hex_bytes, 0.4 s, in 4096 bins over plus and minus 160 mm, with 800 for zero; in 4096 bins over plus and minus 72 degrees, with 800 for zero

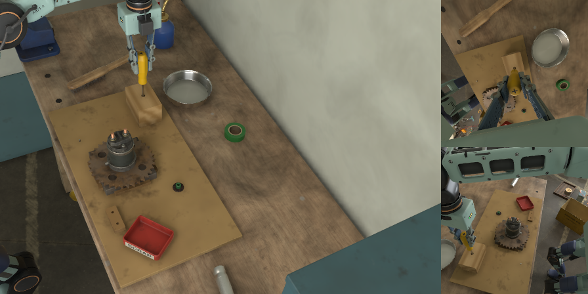R -136 927 1075, 0 100 -2, 89 1 46, 26. Camera 1125, 6 76 65, 100 -8 0

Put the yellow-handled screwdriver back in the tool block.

80B807937800800800FFF
